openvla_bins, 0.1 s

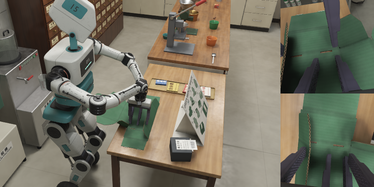R -11 168 1788, -6 81 58, -97 -18 15, 97. L -38 187 1843, -18 97 -13, -97 -15 19, 37. Base. Camera 2033, 2 -82 -58

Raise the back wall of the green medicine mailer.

123 132 133 128 128 128 193 128 128 128 128 128 128 74 128 128 128
